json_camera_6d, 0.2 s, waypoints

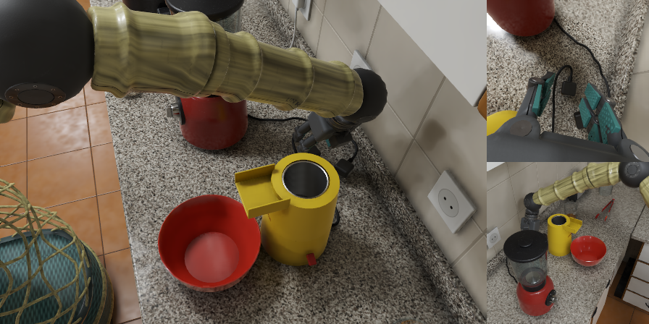R 153 -51 903, -15 24 96, 94 -28 22, 56. Camera 788, 1 -61 -79
{"arm": {"position": [0.153, -0.051, 0.903], "rotation": [-0.318, -0.930, 0.185, 0.936, -0.277, 0.215], "gripper": 0.056}}

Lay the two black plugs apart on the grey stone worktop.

{"arm": {"position": [0.160, -0.043, 0.912], "rotation": [-0.381, -0.907, 0.181, 0.906, -0.326, 0.271], "gripper": 0.056}}
